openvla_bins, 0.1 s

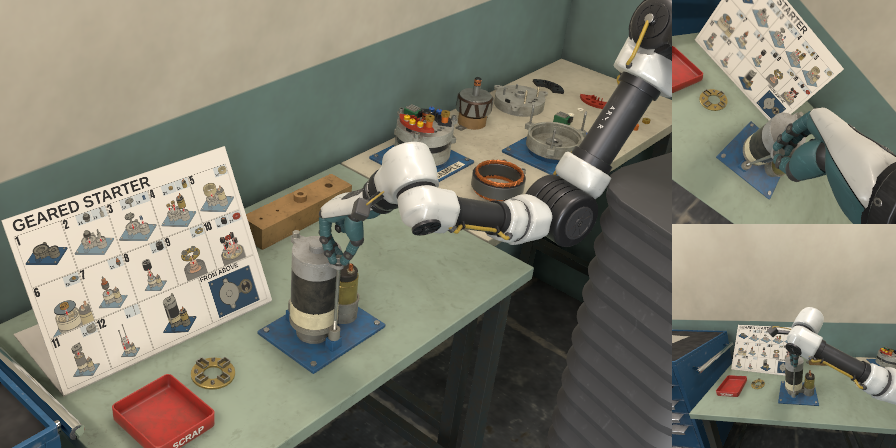R 7 53 1545, -5 83 55, -82 -35 45, 2, tips 16 38 124, 24 55 126, 6 56 125, -10 40 61, -20 39 55. Base. Camera 1107, 5 -83 -56

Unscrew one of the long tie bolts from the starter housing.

128 128 128 131 95 106 0 128 129 128 128 128 128 128 127 128 128 128 127 128 128 127 128 128 128
